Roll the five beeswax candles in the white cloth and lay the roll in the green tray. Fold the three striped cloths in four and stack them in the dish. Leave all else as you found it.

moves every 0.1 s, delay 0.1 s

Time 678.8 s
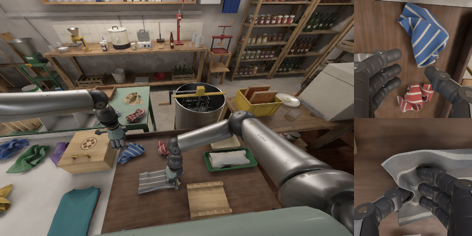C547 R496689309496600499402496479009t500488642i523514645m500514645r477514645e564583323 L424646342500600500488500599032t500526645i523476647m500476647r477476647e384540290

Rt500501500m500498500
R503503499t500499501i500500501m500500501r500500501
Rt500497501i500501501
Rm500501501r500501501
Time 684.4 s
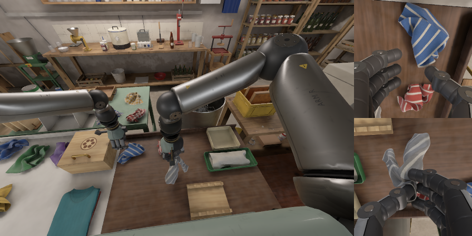C547 R496626314501600501401501488000t500494643i523503644m500512647r477503644e563524324 L424646342500600500488500599032t500526645i523476647m500476647r477476647e384540290

R502494500
hold
hold
hold
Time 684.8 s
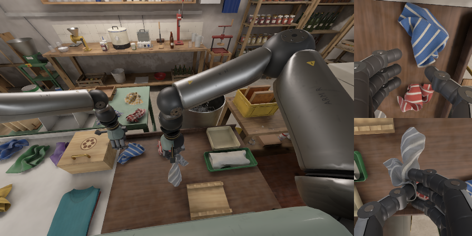C547 R497624314501600500401501488000t500494643i523503644m500512647r477503644e563524324 L424646342500600500488500599032t500526645i523476647m500476647r477476647e384540290

hold
hold
hold
hold
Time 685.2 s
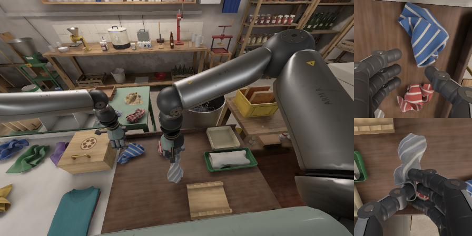C547 R497624314501600500401501488000t500494643i523503644m500512647r477503644e563524324 L424646342500600500488500599032t500526645i523476647m500476647r477476647e384540290

hold
hold
hold
hold
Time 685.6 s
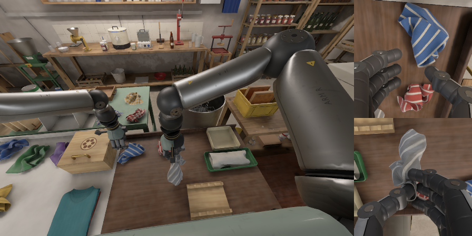C547 R497624314501600500401501488000t500494643i523503644m500512647r477503644e563524324 L424646342500600500488500599032t500526645i523476647m500476647r477476647e384540290

hold
hold
hold
hold
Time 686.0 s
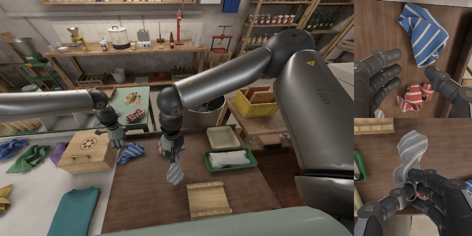C547 R497624314501600500401501488000t500494643i523503644m500512647r477503644e563524324 L424646342500600500488500599032t500526645i523476647m500476647r477476647e384540290

hold
hold
hold
hold
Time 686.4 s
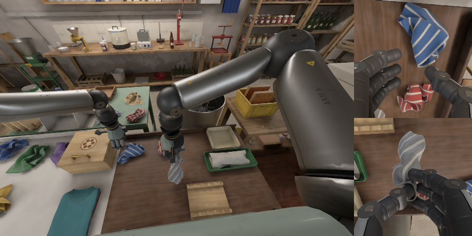C547 R497624314501600500401501488000t500494643i523503644m500512647r477503644e563524324 L424646342500600500488500599032t500526645i523476647m500476647r477476647e384540290

hold
hold
hold
hold
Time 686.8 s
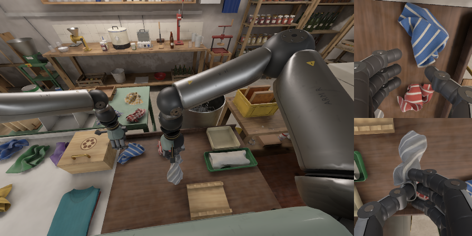C547 R497624314501600500401501488000t500494643i523503644m500512647r477503644e563524324 L424646342500600500488500599032t500526645i523476647m500476647r477476647e384540290

hold
hold
hold
R501498499500498501500 L502499497500500498500t500502500i500497500m500498500r500497500
